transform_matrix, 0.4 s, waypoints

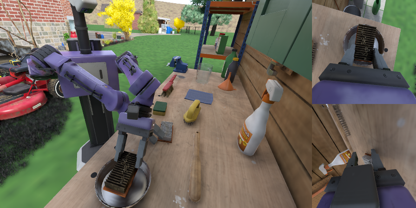R 671 199 915, 61 57 -55, -45 -33 -83, 43. L 763 67 963, 43 -38 -82, -66 -75 0, 51. Camera 1023 15 1293, -78 38 -50, 41 91 5
right matrix: 0.655 -0.452 0.605 0.671 -0.753 -0.325 0.572 0.199 -0.062 -0.831 -0.554 0.915; gripper: 0.043
left matrix: 0.619 -0.658 0.428 0.763 -0.539 -0.753 -0.378 0.067 0.571 0.003 -0.821 0.963; gripper: 0.051

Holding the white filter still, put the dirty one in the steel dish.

right matrix: 0.655 -0.453 0.604 0.671 -0.753 -0.330 0.569 0.200 -0.058 -0.828 -0.557 0.911; gripper: 0.044
left matrix: 0.619 -0.658 0.429 0.765 -0.538 -0.753 -0.379 0.067 0.572 0.004 -0.820 0.956; gripper: 0.047
